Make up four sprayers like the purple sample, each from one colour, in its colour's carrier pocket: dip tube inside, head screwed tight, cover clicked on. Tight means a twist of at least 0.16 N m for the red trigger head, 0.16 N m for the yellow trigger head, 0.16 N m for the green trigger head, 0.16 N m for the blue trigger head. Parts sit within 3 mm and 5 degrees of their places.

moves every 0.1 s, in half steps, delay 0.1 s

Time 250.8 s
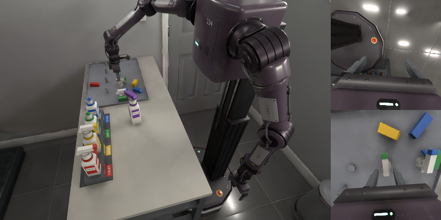C544 R420679519500600500524500403042e480564524 L601766361501600501527500404110e596622351

R502510498500500500460
R502502500500500502462
R502498500500500502500
hold
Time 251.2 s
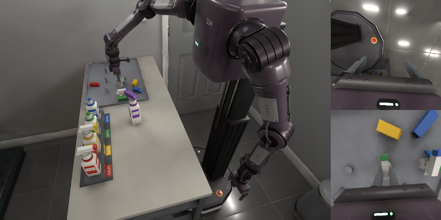C544 R420683519500600500524500403016e479566522 L601766361501600500527500404110e596622351

hold
hold
hold
R502472498
R503444495
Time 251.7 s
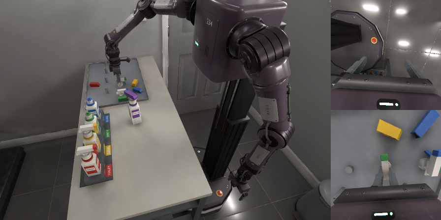C544 R420682519500600500524500403016e479566522 L601766361501600501527500404110e596622351

R503424481e511462520
R499416460e506458511
R497414434
R496418412
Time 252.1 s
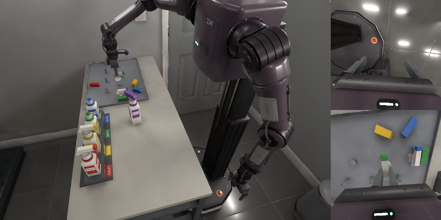C544 R419665513499600500524500403016e482558527 L601766362501600500527500404110e596622351

R492424400
R491428396500498498500
R493430396
R495432395e469472456
